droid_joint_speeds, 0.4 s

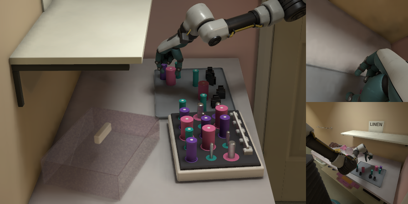R joints 1 42 82 10 -65 56, 398 -592 108, -7 -4 -100, 59 -81 -1, 22, tips 15 21 124, 15 73 125, 6 44 74, -10 40 66, -22 40 59. Torso joints 435. Base. Camera 1256 706 826, -46 -75 -47, -85 53 -3

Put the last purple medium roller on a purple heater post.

[-0.22, 0.43, -0.51, 0.66, 0.75, -0.21, 0.77, 0.000, 0.000, 0.000, 0.000, 0.000, 0.000, 0.000, 0.000, 0.000, 0.000, 0.000, 0.000, 0.000, 0.000, 0.000, 0.000, 0.000, 0.000, 0.000]
